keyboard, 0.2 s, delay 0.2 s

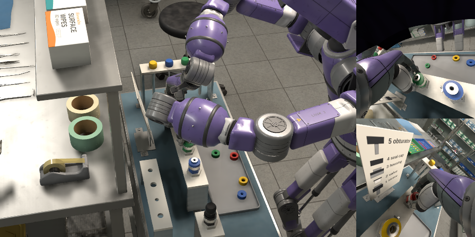R 1 1118 1283, -1 100 0, -49 0 87, 22, tips 20 28 124, 24 64 125, 7 67 125, -10 43 56. L 36 1118 1121, 0 100 0, -57 1 -82, 16, tips 3 -32 122, 25 -64 126, 7 -61 124, -10 -43 56. Base. Camera 1268, 0 68 74, 100 -1 0

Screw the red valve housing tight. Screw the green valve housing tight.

R> z2 thumb 1 -8 2 index 1 4 0 middle 0 5 1 L> q1 z2 thumb -4 7 1 index 1 -6 1 middle 0 -4 1
